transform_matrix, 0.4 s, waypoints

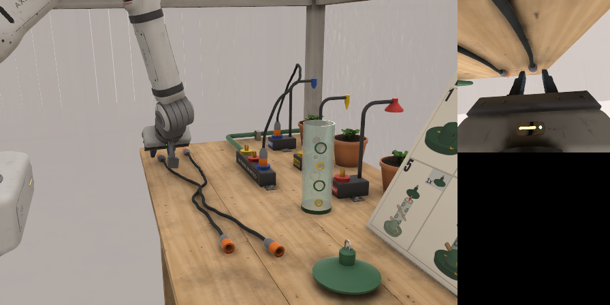R 472 312 29, -3 80 -60, -100 -3 1, 34. Camera 290 -805 344, 30 91 -28, 95 -32 -2
matrix: 0.014 -0.999 -0.029 0.472 -0.602 -0.032 0.798 0.312 -0.798 0.006 -0.602 0.029; gripper: 0.034

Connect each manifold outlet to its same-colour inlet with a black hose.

matrix: 0.017 -0.999 -0.028 0.472 -0.602 -0.032 0.797 0.314 -0.798 0.003 -0.603 0.018
